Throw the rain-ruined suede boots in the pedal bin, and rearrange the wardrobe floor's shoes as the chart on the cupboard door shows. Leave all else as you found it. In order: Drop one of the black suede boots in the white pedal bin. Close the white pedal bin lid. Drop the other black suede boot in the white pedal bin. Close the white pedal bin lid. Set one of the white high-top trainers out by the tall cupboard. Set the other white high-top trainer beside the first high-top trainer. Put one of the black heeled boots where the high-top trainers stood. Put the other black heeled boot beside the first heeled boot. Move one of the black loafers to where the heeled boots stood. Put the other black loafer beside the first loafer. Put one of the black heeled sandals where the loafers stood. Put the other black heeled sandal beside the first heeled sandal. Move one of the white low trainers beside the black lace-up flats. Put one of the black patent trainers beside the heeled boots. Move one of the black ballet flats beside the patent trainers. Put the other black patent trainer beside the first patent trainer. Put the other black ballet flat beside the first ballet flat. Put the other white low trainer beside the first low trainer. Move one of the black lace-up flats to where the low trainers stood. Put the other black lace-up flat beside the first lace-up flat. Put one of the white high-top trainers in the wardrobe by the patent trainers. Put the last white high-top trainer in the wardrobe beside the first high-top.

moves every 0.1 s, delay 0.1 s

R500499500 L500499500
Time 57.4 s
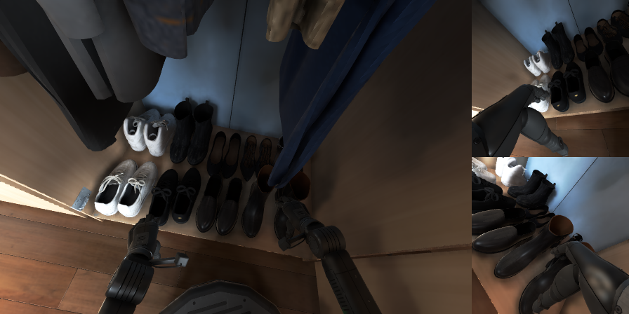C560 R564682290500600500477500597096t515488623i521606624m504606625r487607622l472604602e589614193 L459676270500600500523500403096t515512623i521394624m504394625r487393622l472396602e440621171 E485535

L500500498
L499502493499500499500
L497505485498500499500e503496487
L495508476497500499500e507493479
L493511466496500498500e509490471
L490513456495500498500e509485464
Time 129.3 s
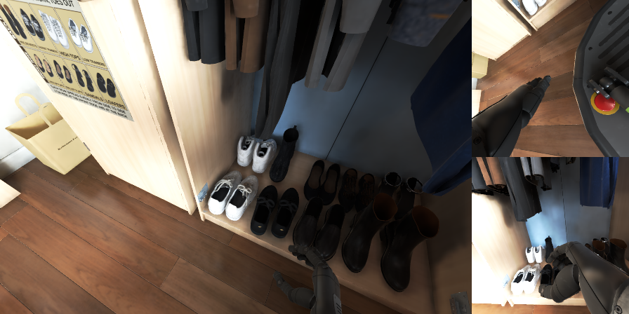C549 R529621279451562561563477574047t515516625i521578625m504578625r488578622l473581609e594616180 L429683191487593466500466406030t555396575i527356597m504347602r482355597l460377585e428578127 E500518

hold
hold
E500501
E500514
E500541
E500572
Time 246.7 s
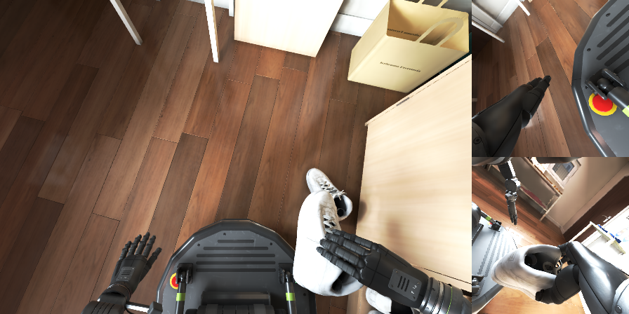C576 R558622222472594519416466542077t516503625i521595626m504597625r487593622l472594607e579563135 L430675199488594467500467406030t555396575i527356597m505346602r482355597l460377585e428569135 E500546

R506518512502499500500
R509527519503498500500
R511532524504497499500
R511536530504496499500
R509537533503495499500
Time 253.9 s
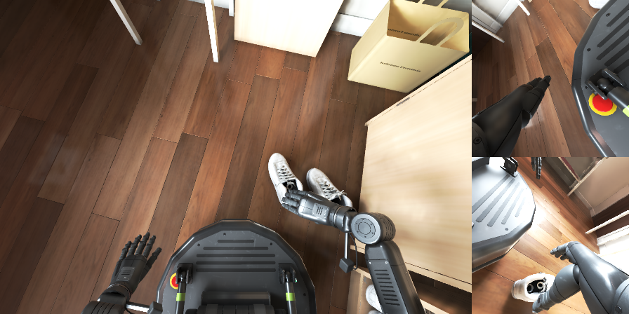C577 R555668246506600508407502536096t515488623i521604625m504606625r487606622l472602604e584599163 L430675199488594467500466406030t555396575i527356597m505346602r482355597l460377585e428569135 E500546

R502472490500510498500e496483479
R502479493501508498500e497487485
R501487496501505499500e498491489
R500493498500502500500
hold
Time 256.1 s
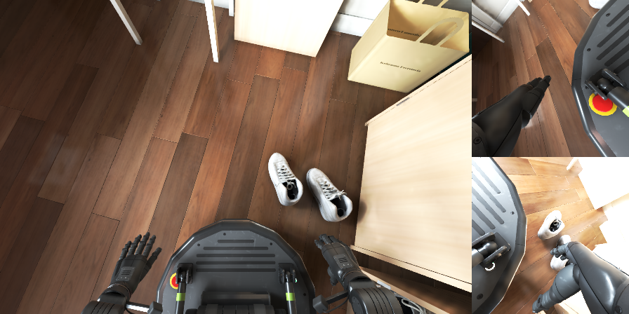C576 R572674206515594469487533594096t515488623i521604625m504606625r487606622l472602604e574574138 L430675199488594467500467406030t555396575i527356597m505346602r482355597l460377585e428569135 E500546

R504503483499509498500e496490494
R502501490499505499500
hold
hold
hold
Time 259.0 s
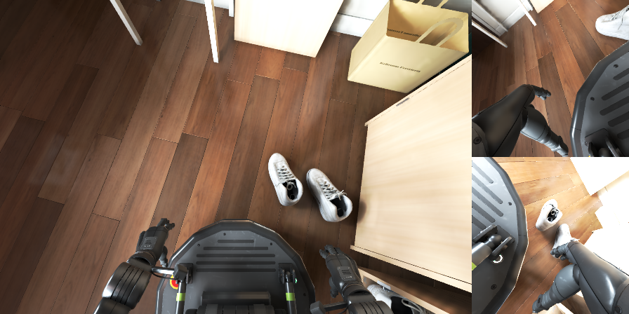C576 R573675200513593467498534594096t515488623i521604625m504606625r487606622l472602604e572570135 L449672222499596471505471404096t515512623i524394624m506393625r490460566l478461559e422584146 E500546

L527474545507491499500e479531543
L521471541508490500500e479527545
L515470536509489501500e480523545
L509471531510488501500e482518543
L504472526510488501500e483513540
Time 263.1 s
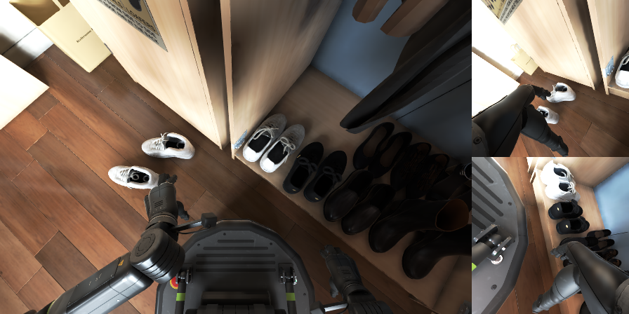C576 R573675200513593467498534594096t515488623i521604625m504606625r487606622l472602604e572570137 L461646255502600504541503409096t515512623i524394624m507393625r490460566l478461559e403605186 E500546

B496498483
B498499491
B500499495
B501497492
B502495483
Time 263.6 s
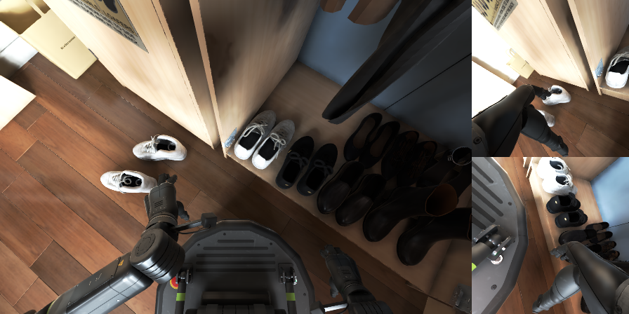C577 R573675200513593467499534594096t515488623i521604625m504606625r487606622l472602604e572570135 L461646255502600504541503409096t515512623i524394624m507393625r490460566l478461559e403605186 E500546

B503493474
B505491466
B506488458
B506486450
B506484444
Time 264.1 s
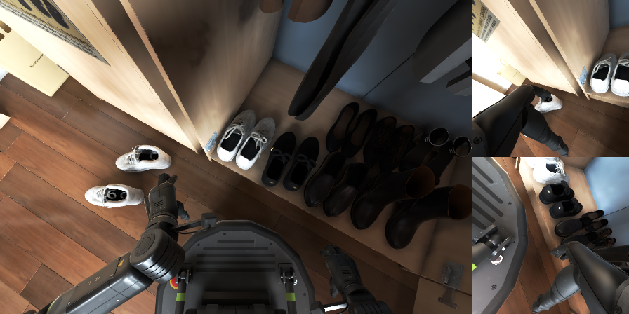C577 R573675200513593466499534594096t515488623i521604625m504606625r487606622l472602604e572570136 L461646255502600504541503409096t515512623i524394624m507393625r490460566l478461559e403605184 E500546

B507483438
B508481432
B508480427
B509478422
B509477420
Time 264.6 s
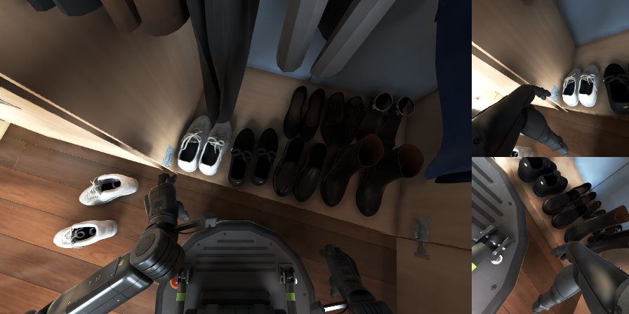C577 R573675200513593466499534594096t515488623i521604625m504606625r487606622l472602604e572570137 L461646255502600504541503409096t515512623i524394624m507393625r490460566l478461559e402605183 E500546

B509477418
B509477418
B509476416
B509476416
B509477418
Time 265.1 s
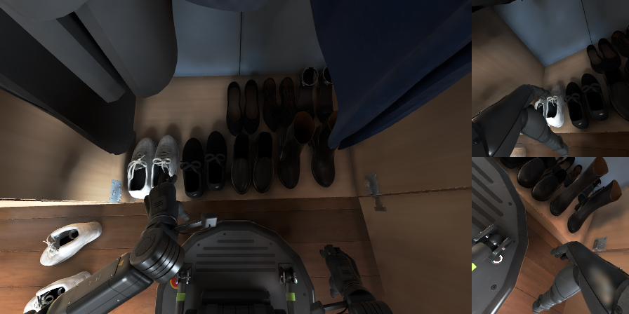C577 R573675200513593466498534594096t515488623i521604625m504606625r487606622l472602604e572570137 L461646255502600504541503409096t515512623i524394624m507393625r490460566l478461559e402605183 E500546

B509478420
B509479425
B508480428
B508481433
B507483439
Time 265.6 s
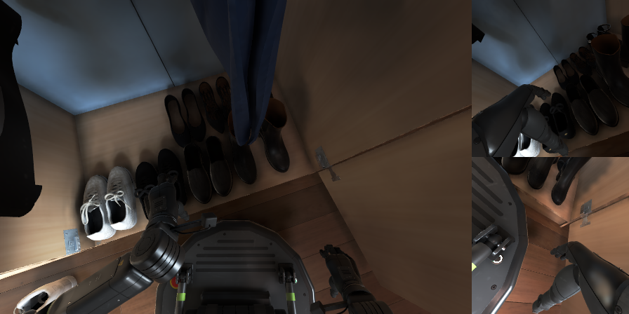C577 R573675200513593466498534594096t515488623i521604625m504606625r487606622l472602604e572570136 L461646255502600504541503409096t515512623i524394624m507393625r490460566l478461559e402605183 E500546

B507485445
B506487452
B505488459
B504491467
B503493475
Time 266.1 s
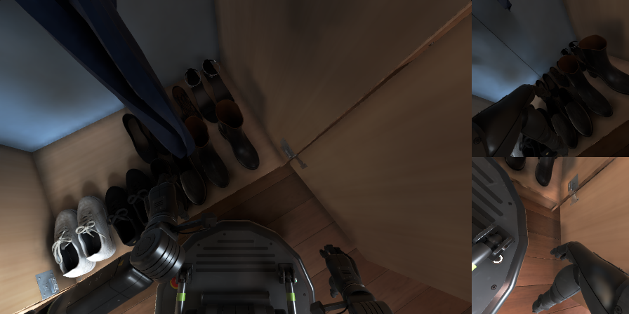C577 R573675200513593467498534594096t515488623i521604625m504606625r487606622l472602604e572570136 L461646255502600504541503409096t515512623i524394624m507393625r490460566l478461559e403605185 E500546

B502496485
B501498493
hold
hold
L502501510501499502500t500496501i500504501m500502500
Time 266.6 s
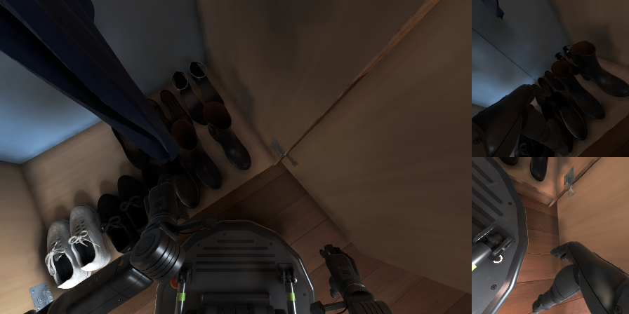C577 R573675200513593467498534594096t515488623i521604625m504606625r487606622l472602604e572570135 L461646255502600504541503409096t515512623i524394624m507393625r490460566l478461559e403605187 E500546

L505502520501497504500t500491501i500510501m500508500
L508502527501496506500t500486501i500514501m500512500
L510502531502496507500t500488501i500512500m500512500
L512502537502496508500i500511500m500512500e531519532
L512502541502496508500i500511500m500512500e531516537
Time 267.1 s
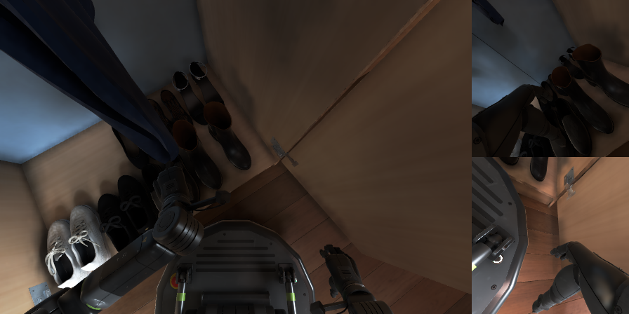C577 R573675200513593467498534594096t515488623i521604625m504606625r487606622l472602604e572570135 L464647267493600506545509411074t515497627i524410625m506406625r490460566l478461559e414612194 E500546

L510503543502496507500t500498498i500512500m500512500e529512536
L507505540501497506500t500493499i500505500m500512500e524508532
L504506535501497505500t500490500i500505500m500505500e518505527
L502507529501498503500t500489500m500504500
L498509524t500496500i500505500m500503500
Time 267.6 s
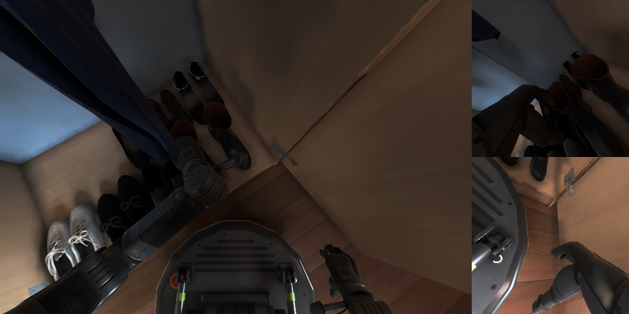C577 R573675200513593466498534594096t515488623i521604625m504606625r487606622l472602604e572570135 L467650288480598507549516415052t515489625i524422626m506422625r490460566l478461559e428618211 E500546

L496510518501500501500t501485498i499510499m500510498r500500498l501500498
L496506510t500498500i500499500m500501500r500499500l501500500
Li500497500r500500501
Lm500495501r500500501l500500501
hold
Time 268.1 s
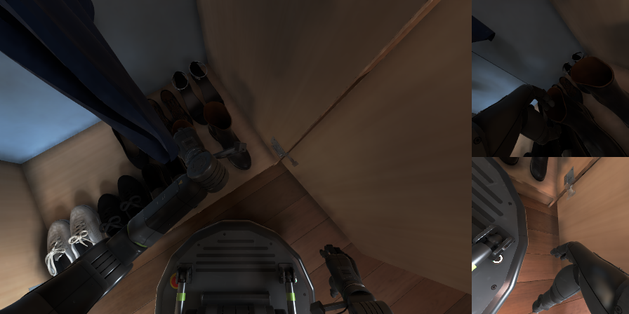C577 R573675200513593466498534594096t515488623i521604625m504606625r487606622l472602604e572570135 L466653295479597508549518415042t515482624i524425625m506425625r490460566l479461559e430618216 E500546

hold
hold
L499507500
L499515500
L499521499
L499524499
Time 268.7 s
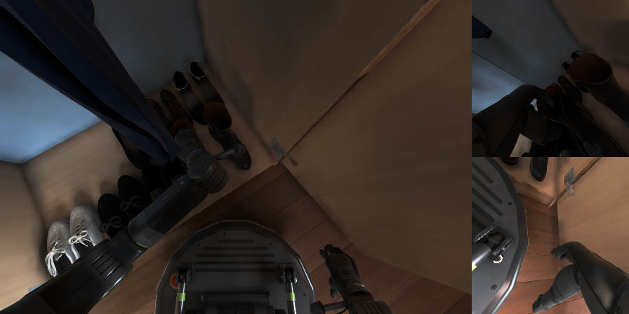C577 R573675200513593466498534594096t515488623i521604625m504606625r487606622l472602604e572570135 L466658295479597508549518415044t515483625i524424625m506424625r490460566l479461559e430618216 E500546

L500524499e500500500
L500522500
L499518500
L500514499
L500507499
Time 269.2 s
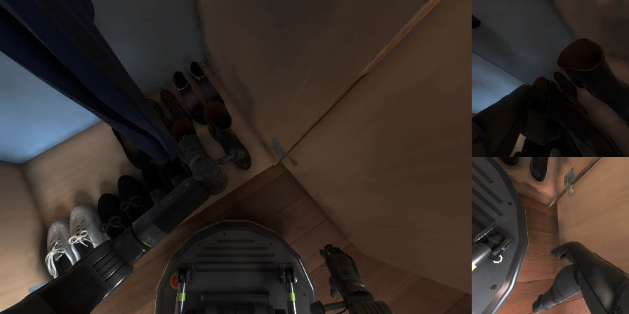C577 R573675200513593466498534594096t515488623i521604625m504606625r487606622l472602604e572569135 L465670294479597508549518415044t515483625i524424625m506424625r490460566l479461559e430618215 E500546

L500503499499500499500
hold
Lt500495500i500503500m500503500
Lt500493500i500505500m500505500
Li500505500m500505500
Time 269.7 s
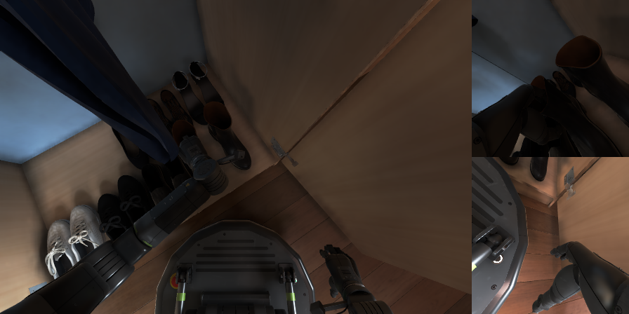C577 R573675200513593466498534594096t515488623i521604625m504606625r487606622l472602604e572570135 L466671294479598508549517415040t515481625i524426625m506425625r490460566l479461559e431618215 E500546

Lt500495500i500505500m500505500
Lt500495500i500505500m500505500
Lt500495500i500505500m500505500
Lt499495500i500505500m500505500
Lt499495500i500505500m500505500
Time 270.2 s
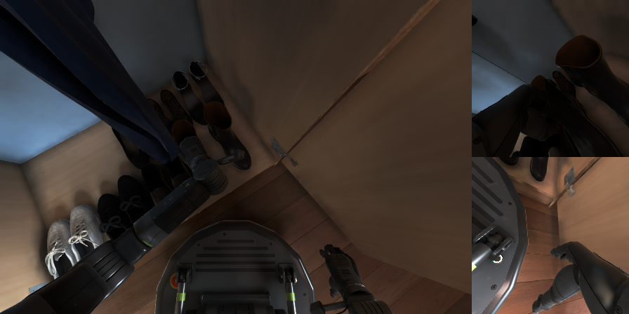C577 R573675200513593466498534594096t515488623i521604625m504606625r487606622l472602604e572570135 L466671294480598507549517415024t516472625i524434626m506433625r490460566l479461559e431618215 E500546

Lt500495500i500505500m500505500
Lt500495500i500506500m500502500
Lt500495500i500506500m500500499
Lt500495500i500501500
Lt500495500i500500499
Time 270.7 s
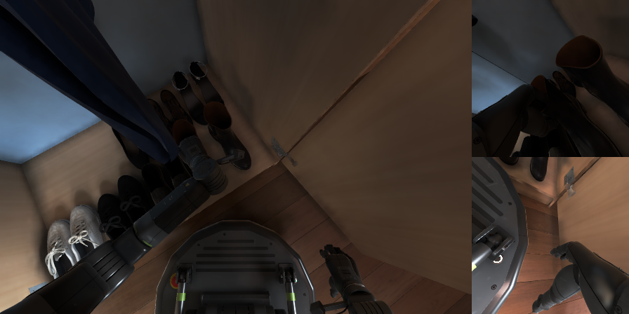C577 R573675200513593466498534594096t515488623i521604625m504606625r487606622l472602604e572570135 L466671294479598508549517415012t515465625i524440626m507436625r490460566l479461559e431618215 E500546

Lt500495500
Lt500495499m500499500
Lt500496498i499504499m500502499
Lt502485493i498510497m499508497r500500498l500500498
Lt504473486i497516494m499514494r500500497
L500499500t505466480i497520492m499518492l501500497
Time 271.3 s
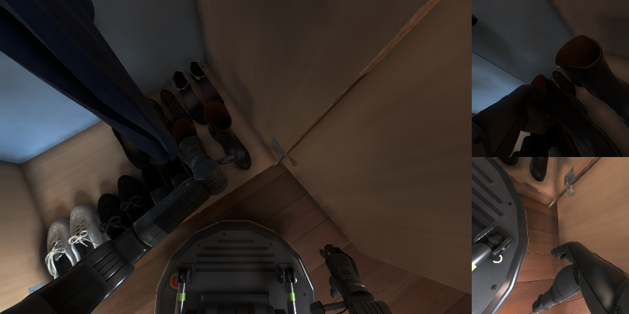C577 R573675200513593466498534594096t515488623i521604625m504606625r487606622l472602604e572570135 L466671294479598508549517415004t515457623i524440625m506436624r490460566l479461559e431618215 E500546

L501495498r500500497
L502490497t505468481r500500497l501499497
L502483496r500500497
L503477495i495517492r500500497l500500498
L504471494r500500497l500500498
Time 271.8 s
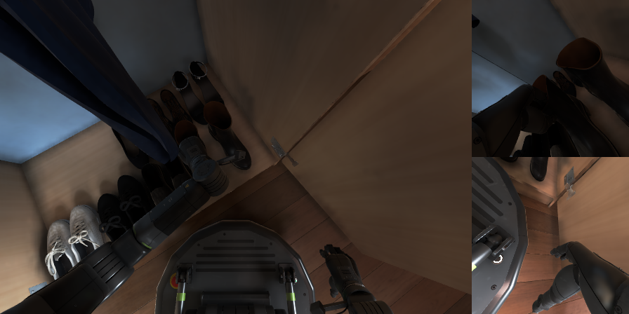C577 R573675200513593466498534594096t515488623i521604625m504606625r487606622l472602604e572569135 L466668293480598507549516415001t515456623i525442625m508438624r490460561l479460555e430618214 E500546

L504467495e498499501
L503466496e498499504
L501467497i498519492r500499498l500499498
L501470498
L500475499
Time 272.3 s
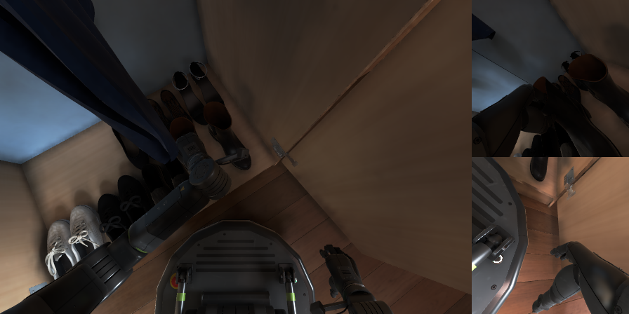C577 R573675200513593466498534594096t515488623i521604625m504606625r487606622l472602604e572570135 L468652291480598507549516415000t515455622i523442625m507438624r490460558l479460552e430618214 E500546

L500485499i496518492r499499499l500499499
hold
hold
Lt506470482i499519491r500498500
B499500500
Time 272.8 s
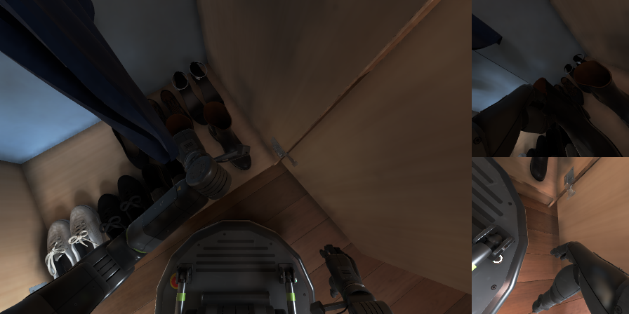C577 R573675200513593466498534594096t515488623i521604625m504606625r487606622l472602604e572570135 L468646290480598507549517415000t515455622i521442625m507439624r490459556l478458551e431618215 E500546

B492497502
Lt504469481i494517492 B480492506
B466487510
B454482513
B447479515
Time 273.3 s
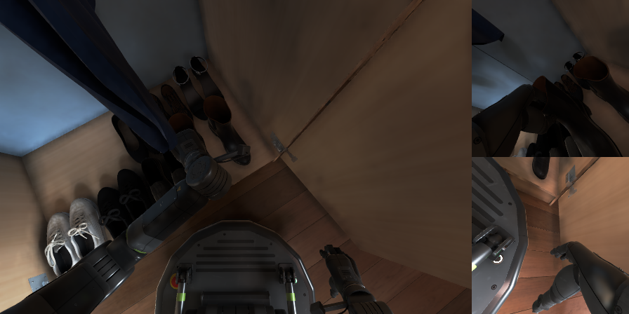C577 R573674199513593466499534594096t515488623i521604625m504606625r487606622l472602604e572569134 L468646290480598507549516415000t515456622i523443625m507439624r490457556l478458551e431618214 E500546

B444478517
B447480516
Lt505470483i498519492m498516492r500500499 B453482514
B463486511
B477491507
